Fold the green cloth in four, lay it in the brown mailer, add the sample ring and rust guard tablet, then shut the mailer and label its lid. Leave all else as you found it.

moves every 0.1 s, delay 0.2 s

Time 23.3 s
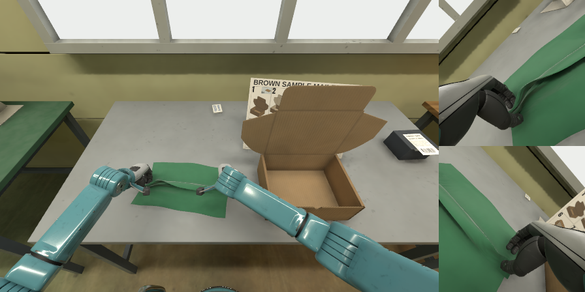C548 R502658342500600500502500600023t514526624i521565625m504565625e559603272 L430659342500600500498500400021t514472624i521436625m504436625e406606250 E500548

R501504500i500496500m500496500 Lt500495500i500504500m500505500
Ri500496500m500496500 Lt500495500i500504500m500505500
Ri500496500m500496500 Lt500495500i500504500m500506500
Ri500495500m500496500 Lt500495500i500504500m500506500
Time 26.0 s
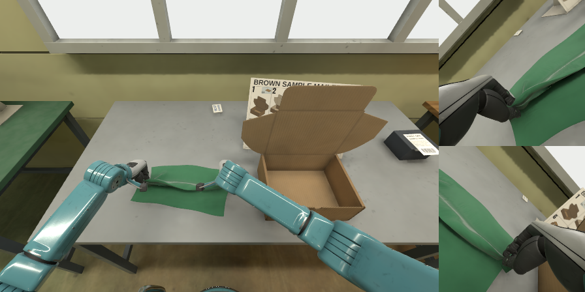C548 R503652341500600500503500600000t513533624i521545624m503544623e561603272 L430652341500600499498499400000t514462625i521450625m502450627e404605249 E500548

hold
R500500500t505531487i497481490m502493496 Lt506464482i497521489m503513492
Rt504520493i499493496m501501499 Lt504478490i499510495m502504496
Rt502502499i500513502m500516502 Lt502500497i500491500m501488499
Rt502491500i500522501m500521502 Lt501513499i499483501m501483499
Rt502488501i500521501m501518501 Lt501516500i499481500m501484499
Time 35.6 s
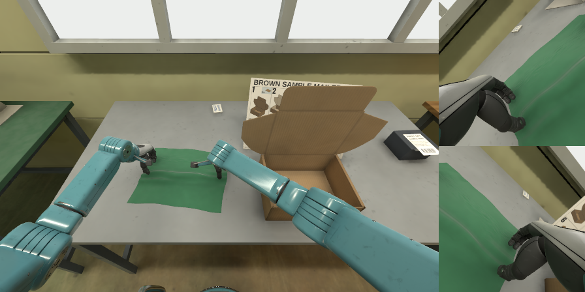C548 R499655356500600492511508599045t515517624i521576625m504578625e548592285 L429655361499600492493492401042t515479625i521423625m504422625e412599271 E500548

R500500496t500502500i500497500m500496500e505500501 Lm500501500
R500500496m500499500e504501500 L499500499501501500500t501490498i500506499m500502499
R500500496501501500500t501509498i500494499m500497499 L498499499501501500500t500498500i500502500m500501500
R499500496t501500500i500499500m499500500 L498499498501501500500t501493498i500506499m500504499
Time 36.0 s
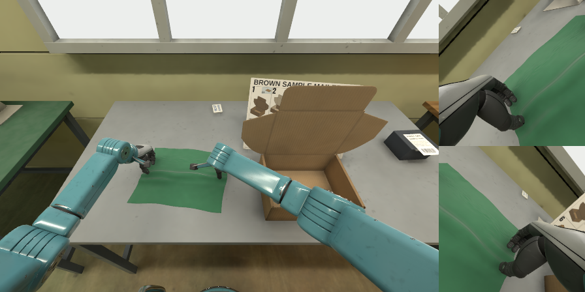C548 R499655355500600494512506599032t515522624i521570625m504570625e550592285 L428655361499600493491493401032t515476625i521430625m504429625e411599270 E500548

R499499496t501506499i500496499m500498500 L499499498501501499500t500503501i500498501m500501501
R500500497501500500500t500498501i500502501m500500501 L499500498501501499500i500498500
R500500497501501500500 L499500499501501500500
R500500496501501499500m500501500 L499500498501501500500
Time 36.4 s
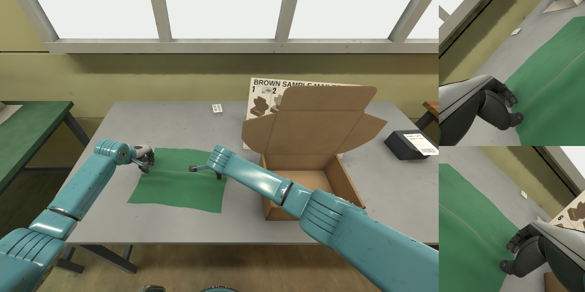C548 R499654353499600495513505599025t516527624i521566625m504568625e552593284 L428655360500600495489495401025t516472624i521433625m504432625e410599268 E500548

R500499496i500501500 L498500498501501500500
R500499496501500500500 L498500498501501500500t500501500
R500500497501501500500 L499499499501501500500
R500500497501501500500 L499499499501501500500
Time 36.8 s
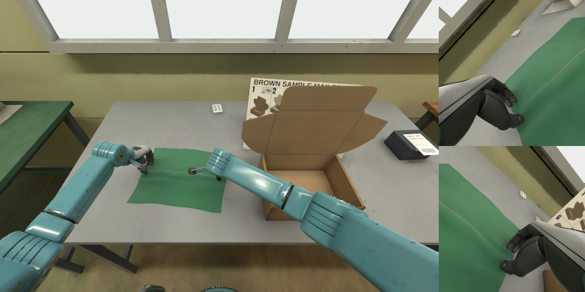C548 R499654352500600496514504599028t515525624i521568626m504569625e552593284 L427654359500600496488496401028t515474625i521431625m504432626e409600267 E500548

R499500497501501500500 L499500499501501500500
R500500498 L499500499
L500500499
hold
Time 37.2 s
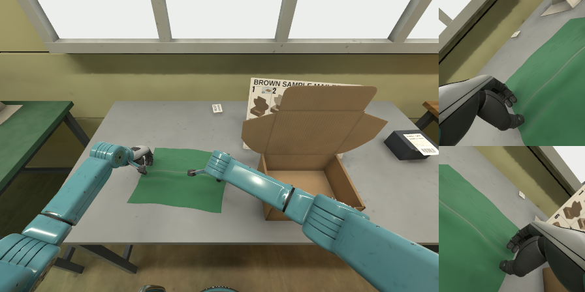C548 R499654350500600498515502599029t515525624i521569626m504569625e553594283 L427654359499600498486498401029t515475625i521431625m504432626e408600266 E500548

R500500500
hold
R499504499 L499504499
R498511498500499500500 L498511498500499500500
R498515498500498500500 L498515497
R499514499 L499514498
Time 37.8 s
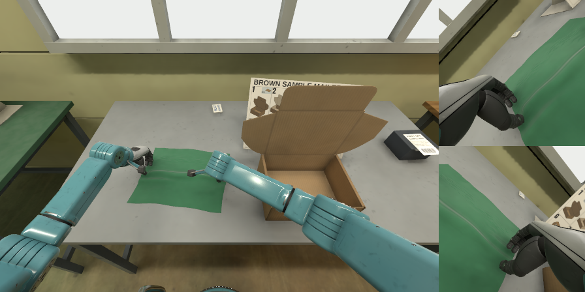C548 R499655350500600498515502599029t515525624i521569626m504569625e553595282 L426655359499600498486498401029t515475625i521431625m504432626e408600266 E500548

R500510499 L500510499
Lm500499500
Li500499501
Ri501501500 Lm500498501
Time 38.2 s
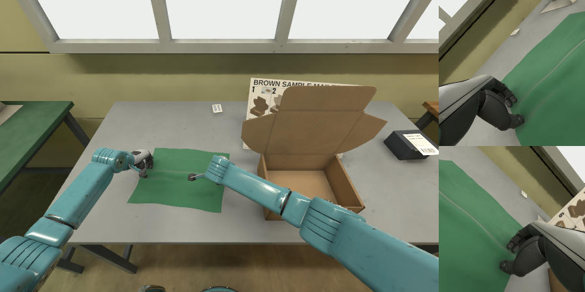C548 R498659351500600499513501599028t515525624i521568625m504569625e551595282 L426659359500600499487499401028t515475625i521432625m504432625e409601266 E500548

hold
Rt500503500i501498500m500498500 Lt500496500i501501501m500501501
Rt500505500i500496500m500496500 L499507498t500494500i500504500m500504500
R501506499 Lt500494500i500505500m500505500
R501505499t500505500i500497501m500496501 L499506498t500495500i500505500m500505500
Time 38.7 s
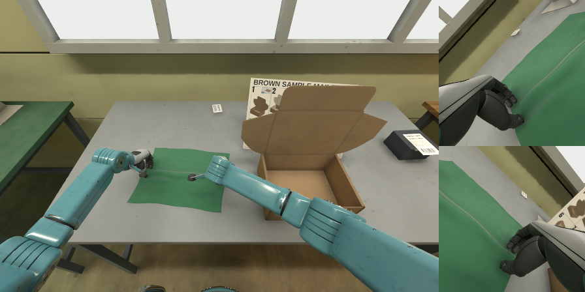C548 R498659350500600499513501599026t515526624i521567625m504568625e551595282 L426658359500600499487499401026t515474625i521433625m504433625e409601265 E500548

Rt500504500i500497501m500496501 Lt500495500i500505500m500505500
Rt500504500i500496500m500496500 Lt500495500i500505500m500505500
Rt500504500i500494500m500495500 Lt500495500i500505500m500505500
R501506498t500505500i500495500m500495500 Lt500494499i500504500m500505500
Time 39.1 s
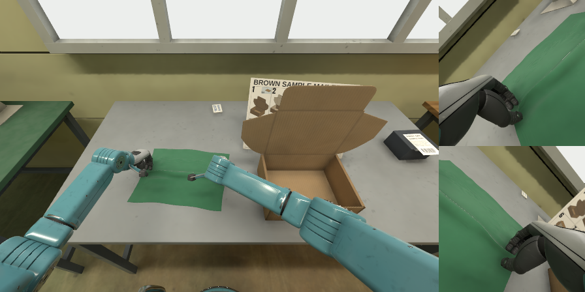C548 R498658350500600499513501599016t515531624i521562626m504562625e551595282 L426658359500600499487499401014t515468625i521440625m504439625e409601265 E500548

Ri500495500m500496500 Lt500494499i500505500m500505500
Rt500505500i500495500m500495500 Lt500494500i500504500m500505500
Rt500505500i500495500m500496500 Li500504500m500505500
Rt500505500i500495500m500496500 Lt500495500i500504500m500505500
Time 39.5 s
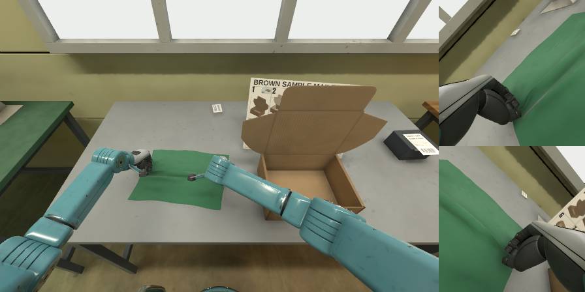C548 R498658350500600499513501599005t515536624i521555625m504556625e551595282 L426658359500600499487499401002t515463624i521446625m504445625e409601265 E500548

Rt500506499i500495499m500495500 Lt500498499i500505499m500505500
Rt500504500i500494499m500495500 Li500502500m500505500
Rt500502499i500498500m500495500 Lt501484495i499509497m500503498
Rt501509497i499495498m500498499 L500505498t503472488i499517492m500506495
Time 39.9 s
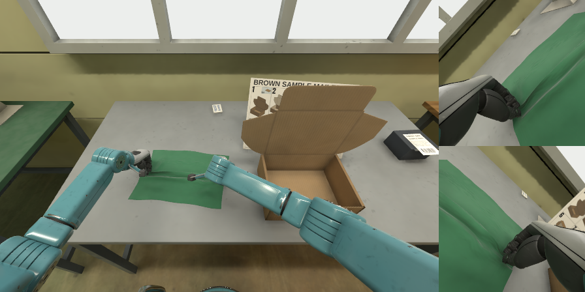C548 R498658350500600499513501599000t515538625i521552626m504552626e551595282 L426658359500600499487499401000t515462625i521448626m504450626e409601265 E500548

R501506499t502523491i498486494m500494496 Lt505462482i498522488m501509494
R501505499t504535484i497480490m501490494 L499506499i500523488
Rt505538482i497478489m501489494
Ri497478488
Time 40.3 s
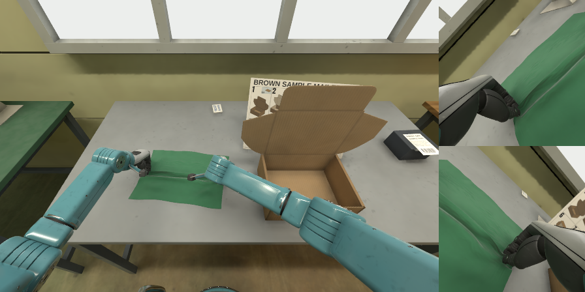C548 R498658350500600498513502599000t515537625i521549625m504549625e551595282 L426658358500600498487498401000t515459625i519447626m506452624e409601265 E500548

Lm498505497
Lt504466482
Rt504536482
Li498524488
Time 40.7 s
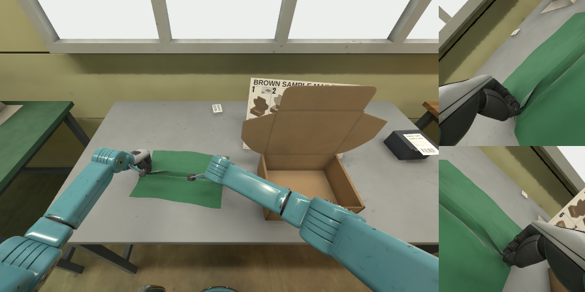C548 R498658350500600498513502599000t515540625i522551626m508550625e551595282 L426658359500600499487499401000t515458625i521447626m506455622e409601265 E500548

R501504500 L500504499
R501492500 L500493499
R501480499501500499500 L500480499500500500500m500505497
R501479500 L500479500
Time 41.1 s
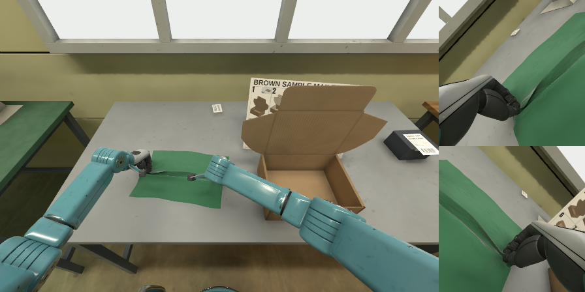C548 R498658350500600498513502599000t515540625i522551626m508550625e551595282 L426658358500600498487498401000t515457624i521447626m505456622e409601265 E500548

R501490499501500500500 L500490499501500500500
Lt505473485
Lt506473485
hold
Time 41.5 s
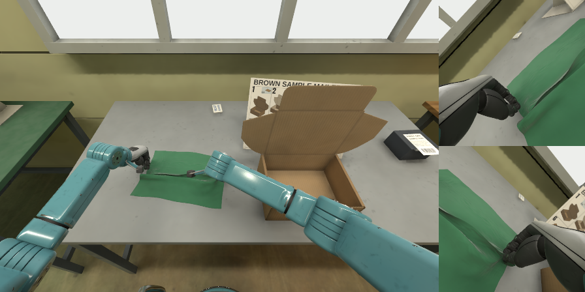C548 R498652350500600499513500599000t515540625i522551626m508550625e554595282 L426652358500600499487499401000t513452622i521450625m503455622e407600264 E500548

Lt504488495i498511495m502500500
hold
Lt503487494i499512495m501501500
Lt502487493
Lt501493496i500510497m499500501
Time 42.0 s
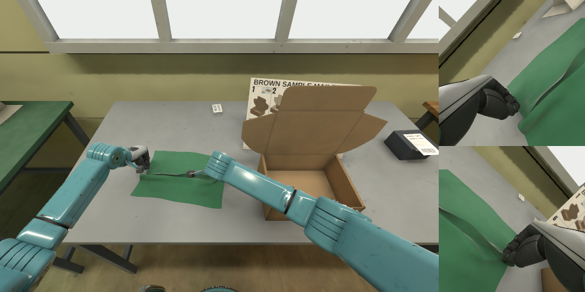C548 R498652350500600499513501599000t515540625i522551626m508550625e554595282 L426652358500600499487499401000t514452623i520447626m504454623e407600264 E500548

Lt500500499i499504499m499497502
Lt499504500i499501500m499496502
Lt499504500i499500500m499495502
Lt499502500
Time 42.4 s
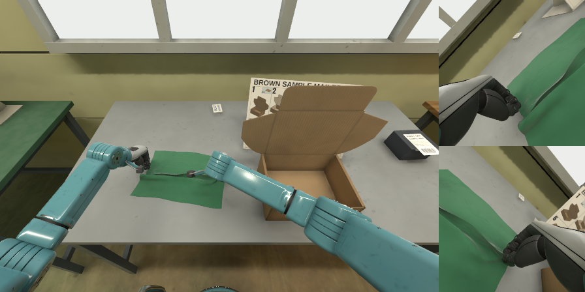C548 R498652350500600499513501599000t515540625i522551626m508550625e554595282 L426652358500600499487499401000t515453622i523449626m504454623e407600264 E500548

Lt499501500i500501500
L501500497t499502500i501500500m498496502
L502501488500499500500t500509501i502493501m499491502
L502503479500497500500t500519501i501484501m499483502
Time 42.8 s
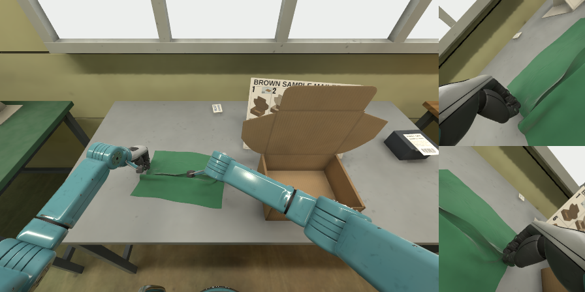C548 R498652350500600499513501599000t515540625i522551626m508550625e554595282 L426652358500600499487499401000t514456622i523448626m503451624e407600264 E500548

L502504472500496500500t500521501i501481501m500484501
L503505470500496500500t500515501i499485500m500486500
L503507472500497500500t501507500i498493499m502493499
L502509478499498500500t501502500
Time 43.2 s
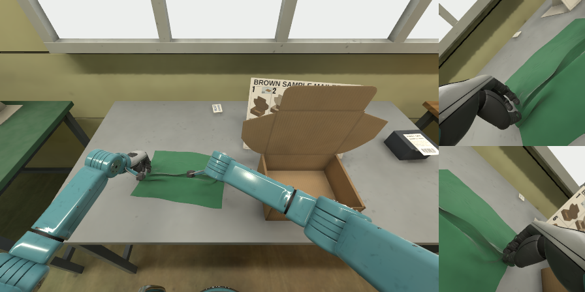C548 R498652350500600499513501599000t515540625i522551626m508550625e554595282 L427653350500600499491499400021t514471623i524435627m502436627e405603257 E500548

L501512487t501500500
L501513494
L501511497500500500500i499501500
L500507499t500499501
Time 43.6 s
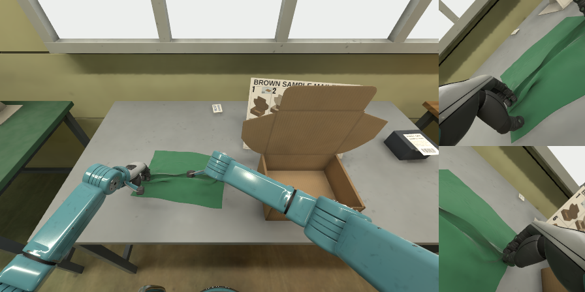C548 R498652350500600499513501599000t515540625i522551626m508550625e554595282 L428657341500600499494499400034t514478623i522429626m504429626e404605248 E500548

L500507498t501499501i499501499m501500500
hold
hold
hold
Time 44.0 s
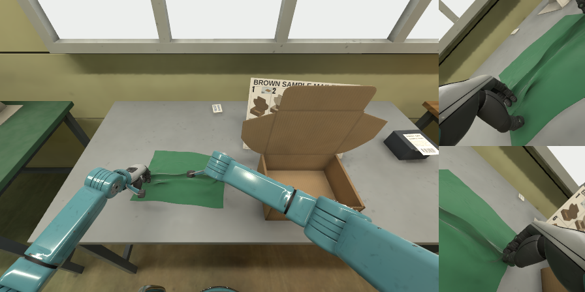C548 R498652350500600500513500599000t515540625i522551626m508550625e554595282 L428659341500600500494500400033t515477624i521430625m504430625e404606248 E500548

L500506491
R500500501 L500506484
L500506477
L500506474i500499500
L501506473m499499501
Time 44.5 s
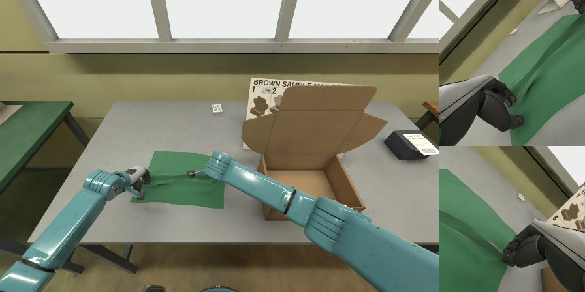C548 R498652350500600499513501599000t515540625i522551626m508550625e554595282 L428658338500600500494500400031t515475624i521430625m505430625e404606245 E500548

L501504475t500502500i500500501
L501495486t500503500
L501486502
L502485524t500501500
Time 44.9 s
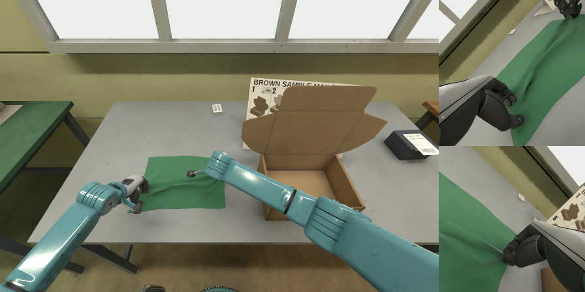C548 R498652350500600499513501599000t515540625i522551626m508550625e554595282 L428658329500600500494500400031t515475624i521429625m504430625e401606237 E500548

L504491538t500499500
L505496544m501501499
L505497544
L504497536
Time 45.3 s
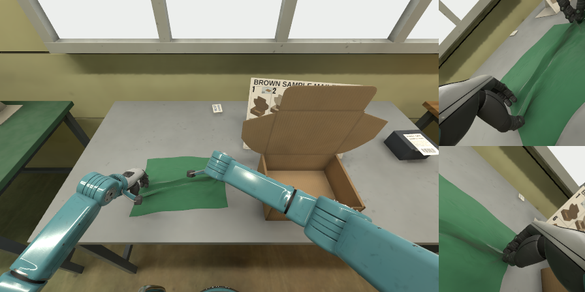C548 R498652350500600499513500599000t515540625i522551626m508550625e554595282 L429654336500600499494499400033t515478624i521430626m504429626e403606244 E500548

L503498526
L501499513
hold
hold
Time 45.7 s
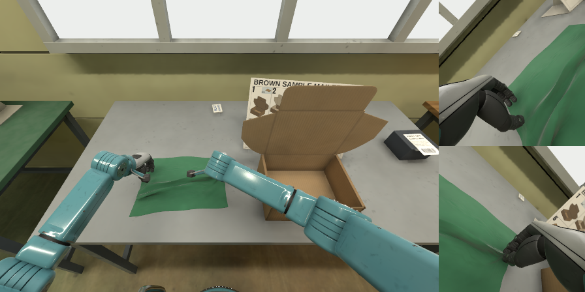C548 R498652350500600499513501599000t515540625i522551626m508550625e554595282 L431653351500600498494498400032t515477624i521430626m505430625e408604258 E500548

L500500500
hold
L499502494500497500500
L497507482500493500500
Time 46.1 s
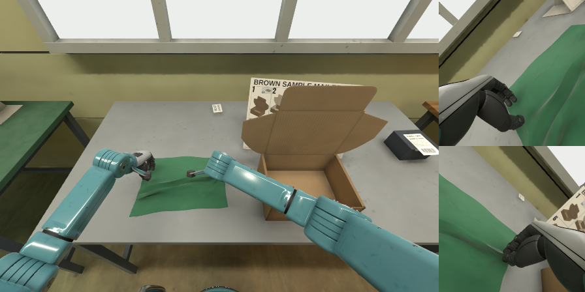C548 R498652350500600499513501599000t515540625i522551626m508550625e554595282 L431653352500600499494499400032t515477624i521430626m505430625e409604259 E500548

L497512475500491500500
L497515478500492500500
L498514487500495500500
L499512495
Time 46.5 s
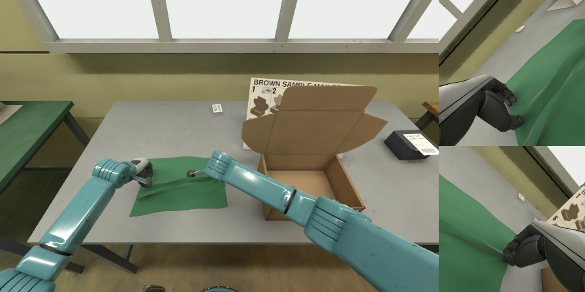C548 R498652350500600499513501599000t515540625i522551626m508550625e554595282 L430656345500600499503499400032t515477624i521430626m505430625e409606253 E500548

L500508498
L500508498
hold
hold
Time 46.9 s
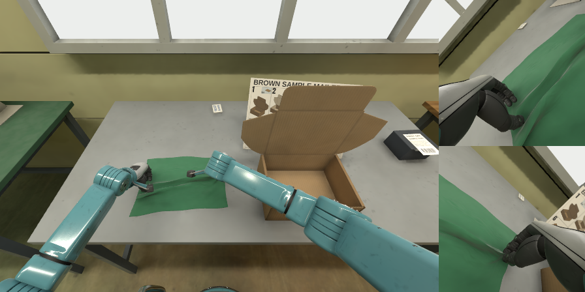C548 R498652350500600500513500599000t515540625i522551626m508550625e554595282 L430659343500600500506500400031t515476624i521430626m505430625e410608249 E500548

Lt500498501i500503500m500502501
L500507498t500496501i500505500m500504501
Lt500495500i500506500m500504500
L500506498t500493500i500506500m500505500
Lt500493500i500506500m500505500
Lt500494500i500506500m500505500
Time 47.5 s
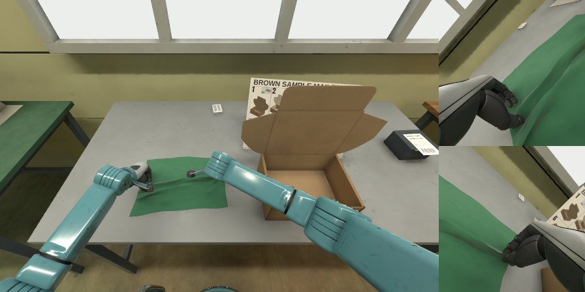C548 R498652350500600500513500599000t515540625i522551626m508550625e554595282 L430658343500600500506500400026t515475625i521435626m505433625e410608250 E500548

L500505498t500494500i500506500m500505500
Lt500494500i500506500m500505500
Lt500494500i500506500m500505500
Lt501494500i500506500m499505500
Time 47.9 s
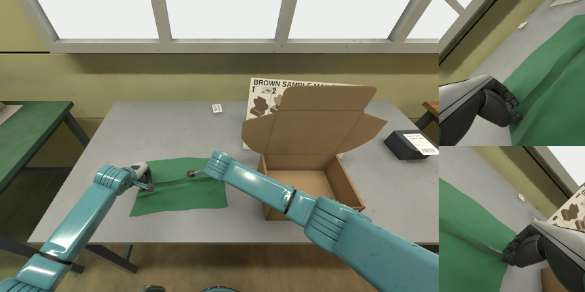C548 R498652350500600499513500599000t515540625i522551626m508550625e554595282 L430658343500600499506499400013t515468625i521442626m505439625e410608250 E500548

Lt501493499i500507499m499505500
Lt501493499i500507498m500505500
L499506499t500497499m500506500
Lt500496499i500503499m500502500
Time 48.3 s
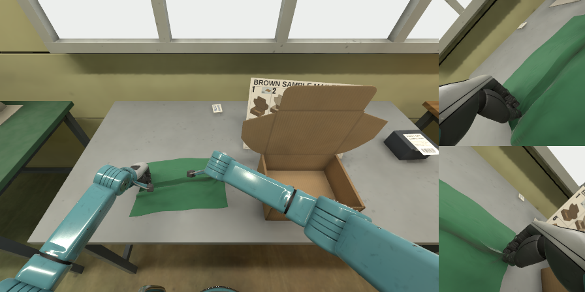C548 R498652350500600499513500599000t515540625i522551626m508550625e554595282 L430658343500600499506499400002t515463625i521447626m504445626e410608249 E500548

Lt501483495i499511496m500505498
L500506498t503471488i498519492m501508495
Lt504462481i497525487m501511493
Lm501512493
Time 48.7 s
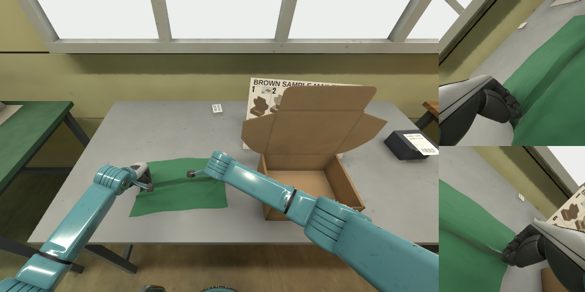C548 R498652350500600499513500599000t515540625i522551626m508550625e554595282 L430658343500600500506500400000t515463625i522449626m504447626e410608250 E500548

hold
hold
L500505499i497525487m503509495
L500497500500500500500
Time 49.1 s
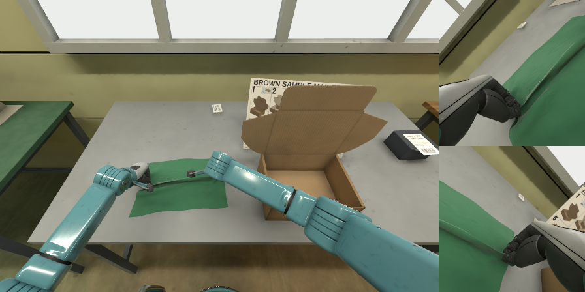C548 R498652350500600499513500599000t515540625i522551626m508550625e554595282 L430658343500600499506499400000t515461625i521449626m502449624e410608250 E500548

L502486500t504464482m502509495
L503478500m501510495
L502484499
hold
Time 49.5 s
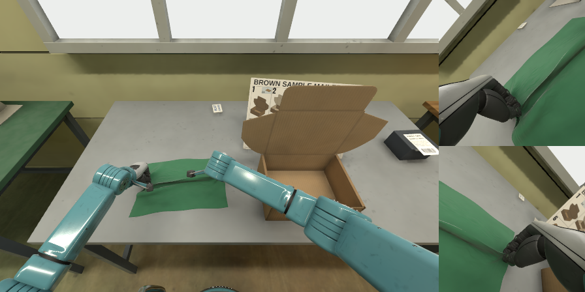C548 R498652350500600499513501599000t515540625i522551626m508550625e554595282 L430656343500600499506499400000t516461625i522449626m504449625e409607249 E500548

L500500500
hold
hold
hold
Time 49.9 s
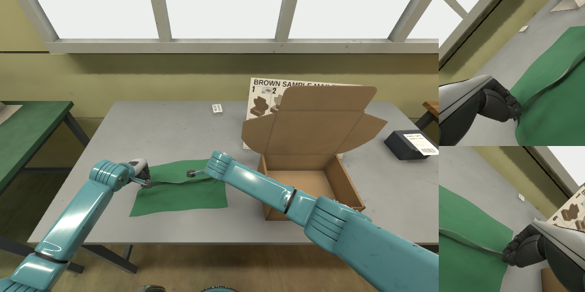C548 R498652350500600499513501599000t515540625i522551626m508550625e554595282 L431652342500600499506499400000t516461625i522449626m506449625e409607249 E500548

hold
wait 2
R500487500500498500500 L500487503
R500474500500497500500 L500473507500501500500
R500462501500496500500 L500462510500503500500
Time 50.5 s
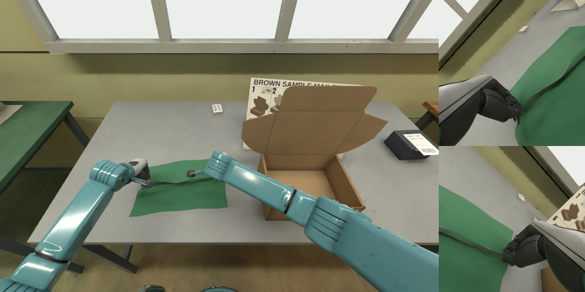C548 R498652350500600499513501599000t515540625i522551626m508550625e554595282 L431652342500600499506499400000t516461625i522449626m506449625e409607249 E500548

R500457501500495500500 L500457511500503500500
R499454501500495500500 L500454512500503500500
R500457500500495500500e508487512 L500457510500503500500
R500469494500496500500 L500469503500503500500
